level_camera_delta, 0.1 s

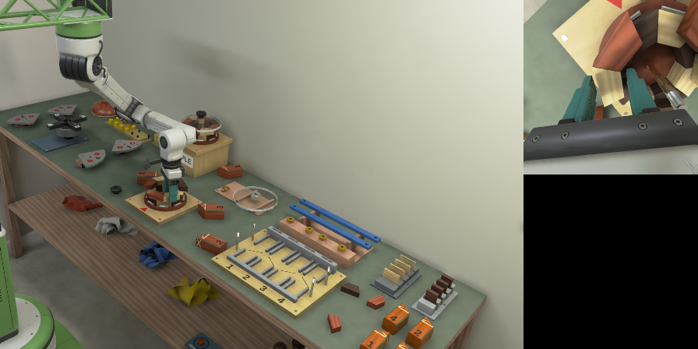R -236 1049 1720, 0 100 0, -44 0 90, 44. Base. Camera 1126, 5 48 88, 100 -10 0

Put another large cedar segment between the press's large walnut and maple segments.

R500493500500500500501 B500500500
